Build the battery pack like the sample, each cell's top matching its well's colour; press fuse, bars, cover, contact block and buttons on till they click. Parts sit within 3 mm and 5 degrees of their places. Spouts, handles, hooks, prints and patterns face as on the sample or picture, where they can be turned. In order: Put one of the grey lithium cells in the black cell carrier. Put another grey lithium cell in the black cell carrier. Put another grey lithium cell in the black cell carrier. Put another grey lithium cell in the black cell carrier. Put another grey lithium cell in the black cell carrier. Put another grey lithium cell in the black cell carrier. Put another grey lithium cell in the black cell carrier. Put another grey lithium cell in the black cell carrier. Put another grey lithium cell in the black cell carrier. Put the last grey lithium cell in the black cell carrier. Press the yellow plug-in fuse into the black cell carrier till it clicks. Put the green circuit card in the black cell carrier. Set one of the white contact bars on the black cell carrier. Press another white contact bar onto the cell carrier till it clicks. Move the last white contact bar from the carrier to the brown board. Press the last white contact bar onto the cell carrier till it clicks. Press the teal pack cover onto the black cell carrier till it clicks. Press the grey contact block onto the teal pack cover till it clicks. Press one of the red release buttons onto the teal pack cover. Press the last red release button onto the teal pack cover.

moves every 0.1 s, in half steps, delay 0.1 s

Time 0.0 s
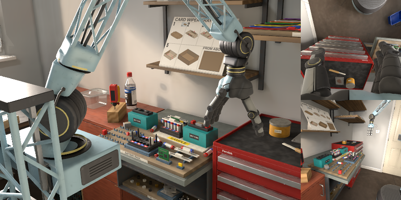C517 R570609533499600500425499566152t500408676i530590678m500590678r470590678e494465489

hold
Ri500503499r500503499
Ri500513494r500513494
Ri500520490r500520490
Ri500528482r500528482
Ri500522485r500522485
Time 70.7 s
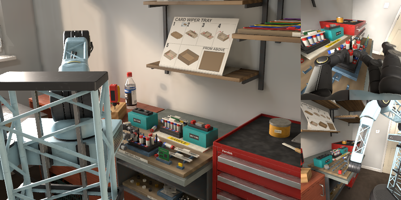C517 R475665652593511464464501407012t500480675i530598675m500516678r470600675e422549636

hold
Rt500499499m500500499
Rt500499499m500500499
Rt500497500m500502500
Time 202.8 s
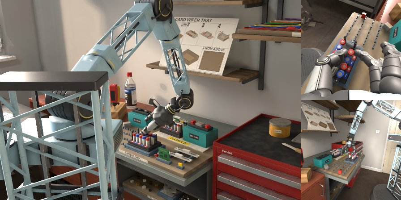C517 R490663655431567527535498594015t500480676i530595676m500518678r470595676e506511600

Rm500500499
Rt500497500m500502500
hold
Rm500502500
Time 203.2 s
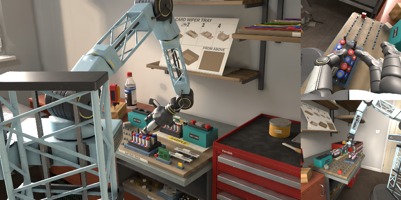C517 R490663655431567527535498594017t500478676i530595676m500519678r470595676e506511600

Ri500513493r500513493
R501484498i500517491m500501500r500519490
R502458496498500499500i500517490m500501500r500523486
R508444486496504494500t500496500i500515489m500504500r500515489e464444481
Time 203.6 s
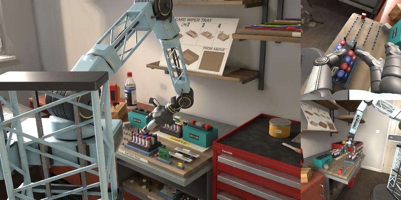C517 R490660654431567527535498594021t500477676i530608670m500521678r470609669e506510599

R515446474491508485500t500493500i500511491m500507500r500509493
R524458456486512477500t500490500i500511491m500510500r500505496
R536472439479516468500t500488500m500512500
R543488427473522461500t500488500m500512500r500505496
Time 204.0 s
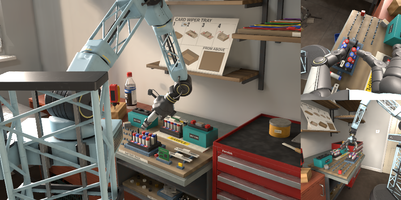C517 R495650647442577526542500591035t500470676i530622659m500529678r470620661e497496594

R543504425470524458500t500487500i500502498m500512500r500504496
R536524433470522458500t500487500i500501499m500512500
R528544447472520458500t500489500m500511500
R518560460471520460500m500507500
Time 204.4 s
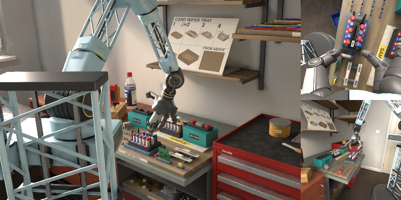C517 R504653632471594517557503582063t500456676i530624657m500543678r470624658e482484591

R508574469472518463500
R503572477475514466500e428548577
R502562484481512473500e439548566
R502540490488508482500t500499500e453538548
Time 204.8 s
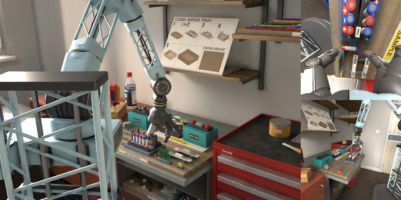C517 R507667626497600501568502574073t500451676i530624657m500547678r470624657e468491603

R500520496493502491500
hold
hold
hold
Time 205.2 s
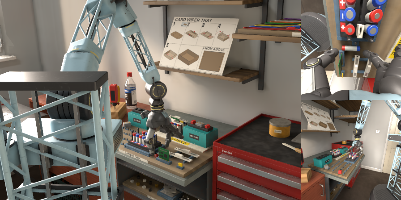C517 R507671625502600497570501572074t500450676i530624657m500548678r470624657e461496610

hold
R500512500
R501522498
R503528499
R502524501t500502500m500498500
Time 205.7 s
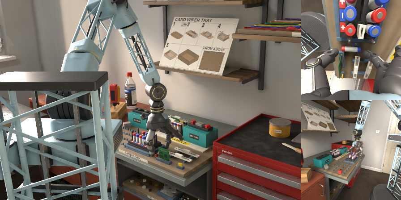C517 R507672624503600497569501572074t500450676i530624657m500548678r470624657e463497611

R500516500t500505500m500495500
R500508500
R500502500t500505500m500495500
Rt500505500m500495500
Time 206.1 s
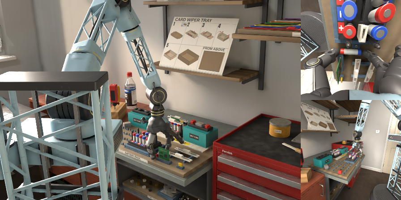C517 R507677625503600497569501572068t500453676i530624657m500545678r470624657e465500612

Rt500505500
Rt500505500m500495500
Rt500501500m500499500
Rt500507499i500497503m500489499r500497503
R502496501t500513497i500494505m500479496r500493506
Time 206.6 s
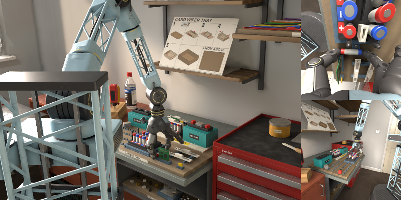C517 R507677624503600497569500572062t500457676i530624657m500543678r470624657e466500612

R508472507t500518496i500493506m500472493r500493506
R516446515500504500500i500492506r500492506
R523432518500516500500t500519496i500492506m500472493r500492506
R530432512501528498500i500492506r500492506
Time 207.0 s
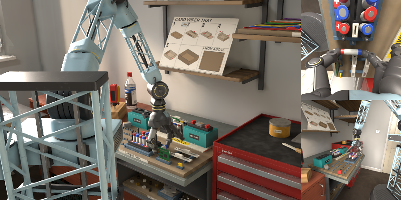C517 R509669627502600497571500570059t500458676i530616663m500540678r470616664e462497610

R532442496501542498500i500492505r500492505
R533454477501554498500i500492505r500492505e469488496
R532468459501560498500i500492505r500492505
R532478448501562498500i500492505r500492505
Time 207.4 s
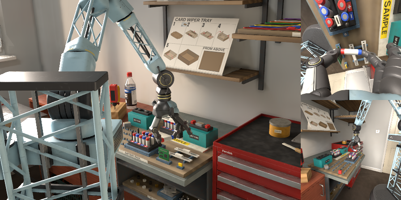C517 R516658624503600497591499542058t500458676i530607670m500540678r470607670e454492608

R531484439501562498500i500492505r500492504
R533488436499562497500
R533496434499562497500
R535502434500562500500i500498501r500496501e520514508
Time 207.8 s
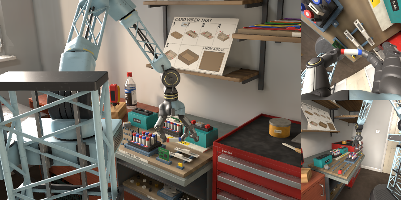C517 R523654612503600496600497496058t500458676i530599675m500540678r470598675e454490607

R540514432500562500500e532524513
R541526437499562502500e545532516
R542542444501558503500e561542520
R541556452501550503500
